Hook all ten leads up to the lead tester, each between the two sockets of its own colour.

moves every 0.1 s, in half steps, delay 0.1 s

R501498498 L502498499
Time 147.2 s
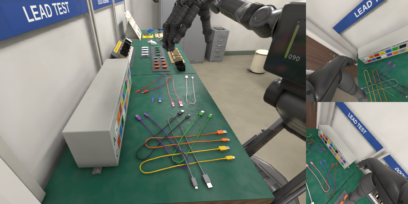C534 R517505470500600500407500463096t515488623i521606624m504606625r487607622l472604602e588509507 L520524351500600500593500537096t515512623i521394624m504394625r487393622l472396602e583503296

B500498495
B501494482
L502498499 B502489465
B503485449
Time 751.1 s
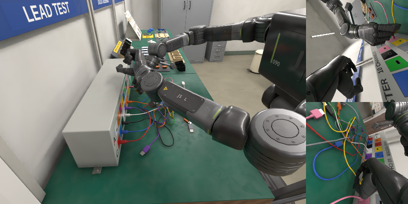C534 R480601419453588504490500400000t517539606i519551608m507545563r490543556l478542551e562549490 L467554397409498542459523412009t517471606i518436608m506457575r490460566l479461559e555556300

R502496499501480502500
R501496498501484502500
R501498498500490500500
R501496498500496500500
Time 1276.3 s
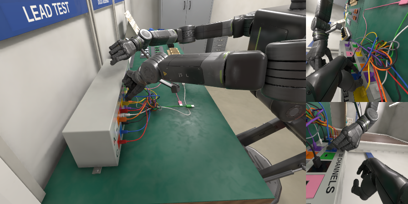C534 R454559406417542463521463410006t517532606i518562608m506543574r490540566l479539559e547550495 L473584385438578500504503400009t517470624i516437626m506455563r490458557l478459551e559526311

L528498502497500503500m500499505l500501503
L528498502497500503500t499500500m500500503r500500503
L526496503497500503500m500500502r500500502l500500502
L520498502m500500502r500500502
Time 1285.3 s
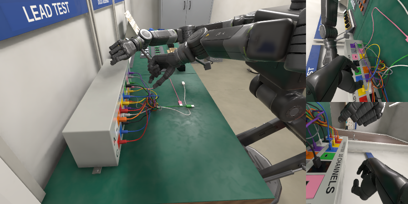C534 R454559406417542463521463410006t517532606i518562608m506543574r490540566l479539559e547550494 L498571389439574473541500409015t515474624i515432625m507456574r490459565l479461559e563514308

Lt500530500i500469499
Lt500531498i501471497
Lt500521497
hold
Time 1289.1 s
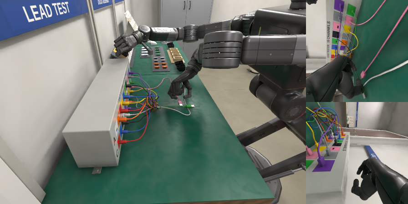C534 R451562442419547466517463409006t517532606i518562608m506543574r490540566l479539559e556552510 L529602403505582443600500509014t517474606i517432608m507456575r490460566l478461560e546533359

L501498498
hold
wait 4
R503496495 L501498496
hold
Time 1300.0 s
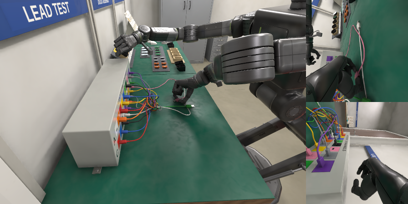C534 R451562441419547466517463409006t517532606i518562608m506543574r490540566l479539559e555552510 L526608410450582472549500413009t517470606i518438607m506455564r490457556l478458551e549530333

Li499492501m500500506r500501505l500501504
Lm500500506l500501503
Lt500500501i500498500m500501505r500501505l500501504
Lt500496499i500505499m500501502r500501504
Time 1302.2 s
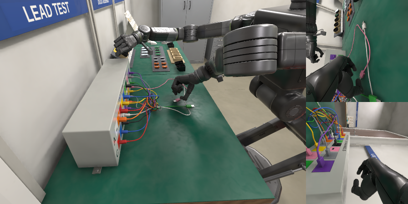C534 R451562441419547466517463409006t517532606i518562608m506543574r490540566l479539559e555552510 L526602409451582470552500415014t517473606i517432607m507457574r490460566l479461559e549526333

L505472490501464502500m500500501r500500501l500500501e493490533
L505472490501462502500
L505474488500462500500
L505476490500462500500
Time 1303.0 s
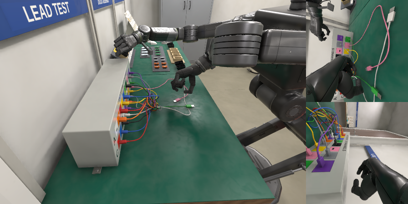C534 R451562441419547466517463409006t517532606i518562608m506543574r490540566l479539559e555552510 L528594405473582450588500453014t517474606i517433607m506457574r490460566l478461560e547526345

L505494490500462500500e497508532
L506494492498462501500e497508530
L505496490498462501500e498500528
L503496491500462500500e500486529
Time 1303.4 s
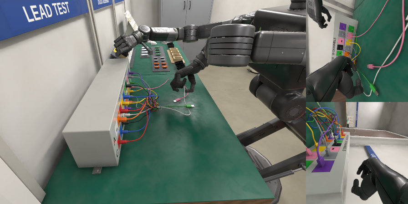C534 R451562441419547466517463409006t517532606i518562608m506543574r490540566l479539559e555552510 L529593403485582445597500474014t517474606i517433607m506457574r490460566l478461560e546528350

L505496490500464500500e502478533
L506496492500462500500e502476533
L505494490500462500500e503478530
L503494491501462502500e502488520
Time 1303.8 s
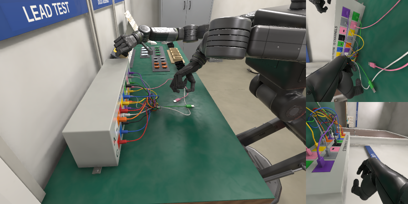C534 R452562441419547466517463409006t517532606i518562608m506543574r490540566l479539559e555552510 L531593402502582443600500503014t517474606i517433607m506457574r490460566l478461560e546524356

L505494490501464502500
L505496490500462500500
L505494490500462500500e500508513
L506496492500462500500e501496518
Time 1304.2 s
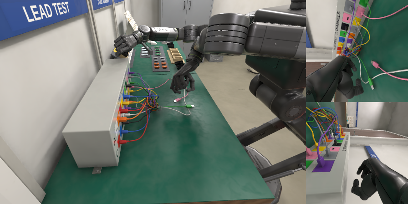C534 R451562441419547466517463409006t517532606i518562608m506543574r490540566l479539559e555552510 L532592400517582445596500529014t517474606i517433607m506457574r490460566l478461560e546524359

L506496492500462500500e503486516
L506496492500462500500e503486516
L505496490500464500500e503488516
L505498490500464500500e502492514
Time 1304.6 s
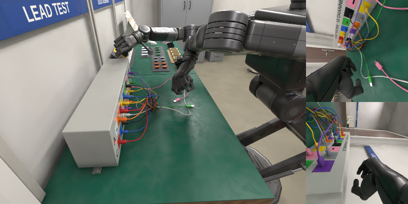C534 R451562441419547466517463409006t517532606i518562608m506543574r490540566l479539559e555552510 L533591399530582452585500553014t517474606i517433607m506457574r490460566l478461560e547522362

L505500490500462500500e502494508
L506502492500462500500e501498510
L506502492500462500500e501498510
L506504494500462500500e501500504
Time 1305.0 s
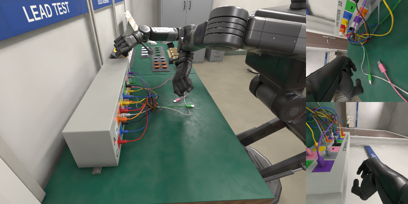C534 R451562441419547466517463409006t517532606i518562608m506543574r490540566l479539559e555552510 L535592398542582461568500573014t517474606i517433607m506457574r490460566l478461560e547521364

L506504492500462500500e501502502
L508504491500462500500e500502500
L508502491500462500500e499504496
L506502492500462500500e498508494
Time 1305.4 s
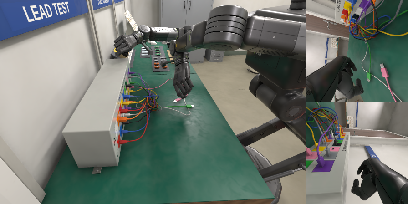C534 R451562441419547466517463409006t517532606i518562608m506543574r490540566l479539559e555552510 L536593397551582473546500589014t517474606i517433607m506457574r490460566l478461560e547521365

L506502492500462500500e498510492
L506502492500464500500e498510488
L508504491500464500500e497512489
L506506492500464500500
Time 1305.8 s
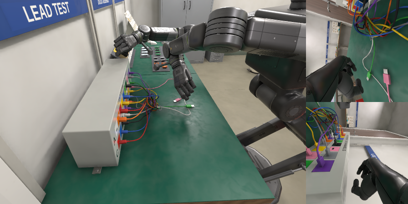C534 R451562441419547466517463409006t517532606i518562608m506543574r490540566l479539559e555552510 L537594396556582487522500598014t517474606i517433607m506457574r490460566l478461560e547522363

L506514494500470500500
L505524494502476499500e495532485
L505532496500486500500e497538490
L503534497e498540494
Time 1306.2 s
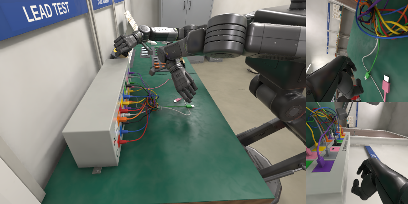C534 R451562441419547466517463409006t517532606i518562608m506543574r490540566l479539559e555552510 L538597396558582499501500600014t517474606i517433607m506457574r490460566l478461560e546526359

L502522499501498502500
hold
hold
hold
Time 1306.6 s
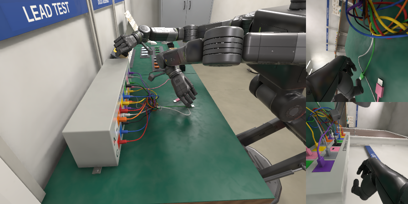C534 R451562441419547466517463409006t517532606i518562608m506543574r490540566l479539559e555552510 L538602396557582501497500600014t517474606i517433607m506457574r490460566l478461560e546531359

hold
L506510500500498500500
L509520503500496500500
L509524503
L504520501e501524502
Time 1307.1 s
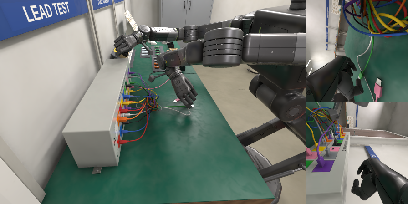C534 R451562441419547466517463409006t517532606i518562608m506543574r490540566l479539559e555552510 L539604396557582502496500600014t517474606i517433607m506457574r490460566l478461560e546532359

L501516498
L503512497
hold
hold
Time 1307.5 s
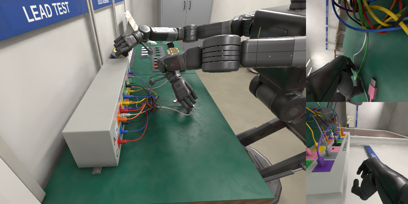C534 R451562441419547466517463409006t517532606i518562608m506543574r490540566l479539559e555552510 L539607397557582502496500600014t517474606i517433607m506457574r490460566l478461560e546536359

Li500499501
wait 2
Lt500495500i500504501
hold
Li500505500
Lt501498500i501505500
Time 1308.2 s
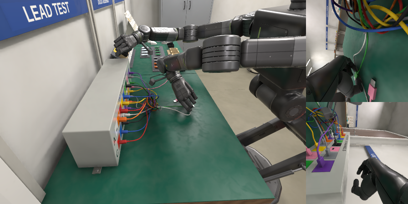C534 R451562441419547466517463409006t517532606i518562608m506543574r490540566l479539559e555552510 L539607396557582502496500600009t517470606i517435608m506457574r490460566l478461560e546536359

Lt501498500i501506500
Li500501499
Lt500498500i500500499
Lt500497500
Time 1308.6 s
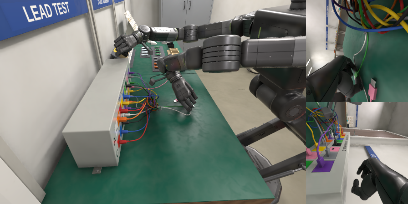C534 R452562441419547466517463409006t517532606i518562608m506543574r490540566l479539559e555552510 L539607396557582502496500600006t518468606i518437608m506457574r490460566l478461560e546536359

Lt500497500
Lt500497500
hold
Lt500500499i500503499
Lt501497497i501506497m500500497r500500498l501499498
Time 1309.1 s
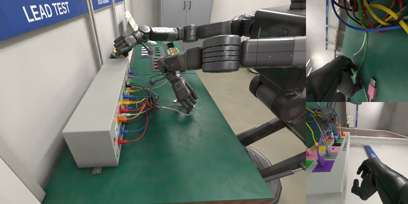C534 R451562441419547466517463409006t517532606i518562608m506543574r490540566l479539559e555552510 L539607397557582502496500600004t517465607i518436608m506457574r490460566l478461560e546536359

Lt501493496i502509496r500500497
Li502509496m500500497r500500497l501500497
Lt501496498i501506498m500500497r500500497l500500497
Lt501495498i501507498m500500497r500500497
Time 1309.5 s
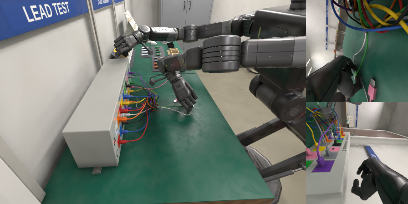C534 R451562441419547466517463409006t517532606i518562608m506543574r490540566l479539559e555552510 L539608396557582502496500600003t518465605i518437607m506457571r490460563l479460558e546536359

Lt501494497i501508497m500500497r500500497l500500498
Lt500492496i501509496m500500497r500500497l501499498
Lm500500497l501499498
Lm500500497r500499497l500499498
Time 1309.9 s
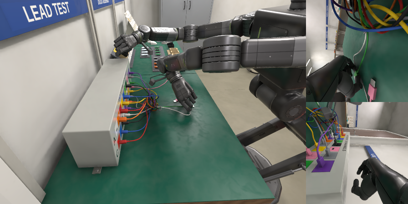C534 R451562441419547466517463409006t517532606i518562608m506543574r490540566l479539559e555552510 L539607396557582502496500600003t518465606i518438607m506457567r490460560l479460554e546536359

Li502509496m500500497l500500498
L502496499
L502492499m500499499r499499499l500499499
L502486499
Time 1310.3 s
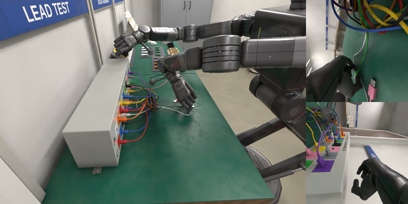C534 R451562441419547466517463409006t517532606i518562608m506543574r490540566l479539559e555552510 L539607396557582502496500600003t518465606i518438608m506457564r490459557l479459552e546536359

L501484498t501495498i501506497m500499499r500499499l500499499
L501482498t500498499i500504498r500498499
L501482498
L501480498m500500501r500499500
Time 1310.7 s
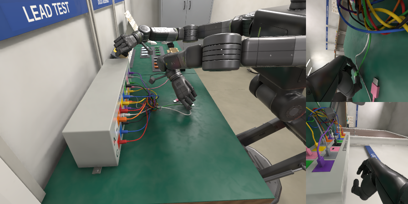C534 R451562441419547466517463409006t517532606i518562608m506543574r490540566l479539559e555552510 L539605397557582502496500600003t518465606i518438608m506455563r490458556l478458551e546534358

L503482497t500497499l500500501
L504486499e501486504
hold
hold
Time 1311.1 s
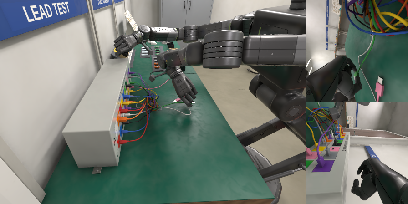C534 R451562441419547466517463409006t517532606i518562608m506543574r490540566l479539559e555552510 L539602397557582502496500600004t518465606i518438607m506455563r490457556l478458551e546532358

L501498498
hold
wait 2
L498498509500492500500
L495500518500484500500
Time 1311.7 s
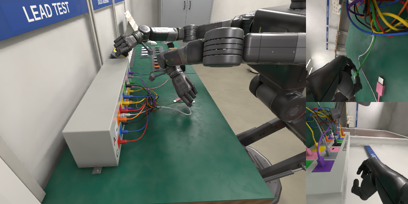C534 R451562441419547466517463409006t517532606i518562608m506543574r490540566l479539559e555552510 L539601397557582502496500600004t518465606i518438607m506455564r490457556l478458552e546531358

L494500523500478500500
L494500523500476500500e500508521
L493498525500476500500
L493498525501476502500
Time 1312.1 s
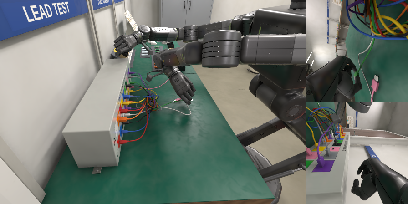C534 R451562441419547466517463409006t517532606i518562608m506543574r490540566l479539559e555552510 L538602401557582510483500598004t518465606i518438607m506455564r490457556l478458552e546533361

L493498525502476501500
L494500523502478499500
L493500519500482500500
L494500514500484500500
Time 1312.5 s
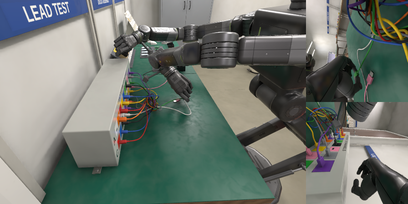C534 R451562441419547466517463409006t517532606i518562608m506543574r490540566l479539559e555552510 L536602407554582519467500594004t518465606i518438607m506455564r490457556l478458552e546535364

L493498512500486500500e503502516
L491498511500488500500e503502518
L488498510501490502500e502500520
L490498509501490502500e503502518
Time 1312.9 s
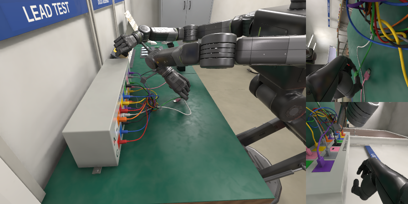C534 R451562441419547466517463409006t517532606i518562608m506543574r490540566l479539559e555552510 L534602410552582524458500591004t518465606i518438607m506455564r490457556l478458552e546536367

L490498509501488502500e503502518
L492498509500488500500e503504518
L492500509500490500500e504506520
L490498509500490500500e504506520
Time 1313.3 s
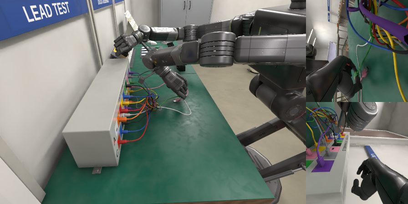C534 R451562441419547466517463409006t517532606i518562608m506543574r490540566l479539559e555552510 L531602412550582528451500587004t518465606i518438607m506455564r490457556l478458552e547536370

L490498509500490500500e506506521
L492498509500490500500e506504521
L496498501
L500498492501502502500
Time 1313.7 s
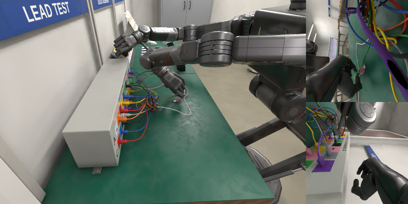C534 R451562441419547466517463409006t517532606i518562608m506543574r490540566l479539559e555552510 L529602415548582531445501583004t518465606i518438607m506455564r490457556l478458552e548537374

L502500487500506500500
L500498485500506500500
L500500485500506500500
L500500487
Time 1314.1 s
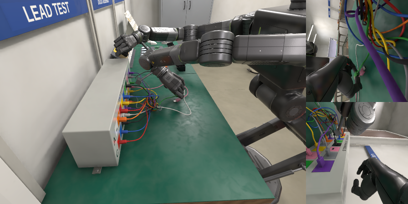C534 R451562441419547466517463409006t517532606i518562608m506543574r490540566l479539559e555552510 L528603413549582530447500585004t517465606i518438607m506455564r490457556l478458552e548537373

L503500491500504500500
L503498495
hold
hold
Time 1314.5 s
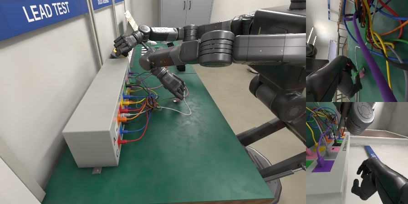C534 R451562441419547466517463409006t517532606i518562608m506543574r490540566l479539559e555552510 L528603412549582529449500586004t517465606i518438607m506455564r490457556l478458552e547536373

hold
L503500497495502504500
L503502497490504507500
L504504499488506510500
L504506499488506510500
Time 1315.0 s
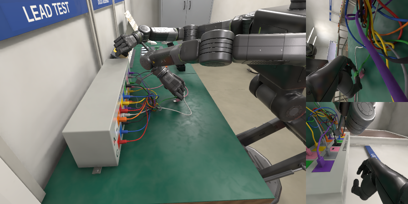C534 R451562441419547466517463409006t517532606i518562608m506543574r490540566l479539559e555552510 L528603411547585524450503587004t517465606i518438607m506455564r490457556l478458552e548536374

L504510499492504507500
L503512497
hold
L503502497500502500500
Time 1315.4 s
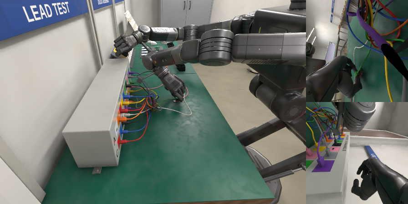C534 R451562441419547466517463409006t517532606i518562608m506543574r490540566l479539559e555552510 L528606411545587519452505588004t517466606i518438607m506455564r490457556l478458552e548536376

hold
L504498499500500500500
hold
hold
hold
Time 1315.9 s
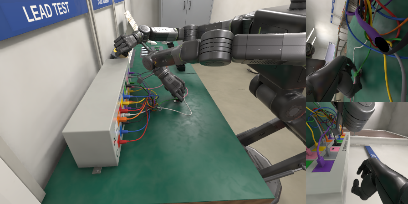C534 R451562441419547466517463409006t517532606i518562608m506543574r490540566l479539559e555552510 L528606411545587519453505588004t517466606i518438607m506455564r490457556l478458552e548537376

Lt500498499i500502499
Lt500499500i500501500
Lt500501500i500499500
Lt500502500i500498500
Lt500503500i500497500
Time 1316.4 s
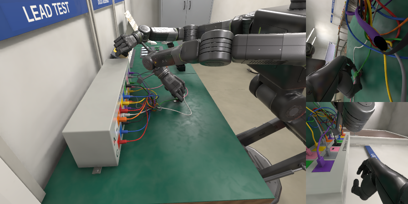C534 R451562441419547466517463409006t517532606i518562608m506543574r490540566l479539559e555552510 L528606411545587519453505588005t517466606i518437608m506455564r490457556l478458552e548537376

Lt500503500i500497500
Lt500506501i499496500m500501504r500502503l501502502
Lm500500506r500501503l500501503
Lt500504500m500500506r500502506l501502505
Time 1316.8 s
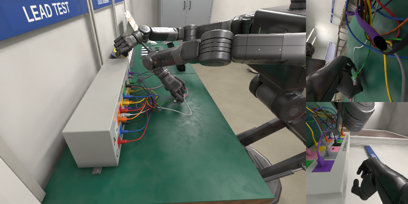C534 R451562441419547466517463409006t517532606i518562608m506543574r490540566l479539559e555552510 L528606411545587519453505588012t517471607i517433608m506456566r490458558l478459553e548537376

Lm500500506r500501505l500501503
Lm500501505r500500504l500500503
Lr500500502l500500502
Lr500500502
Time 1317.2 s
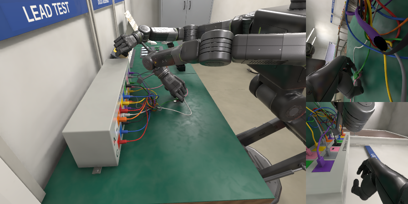C534 R451562441419547466517463409006t517532606i518562608m506543574r490540566l479539559e555552510 L528606411545587519453505588015t517474606i517432608m506457574r490459564l478460558e548537376

L501496498l501500501
L501494498r500500502l501500501
L503490497r500501501
L504486499
L503482497
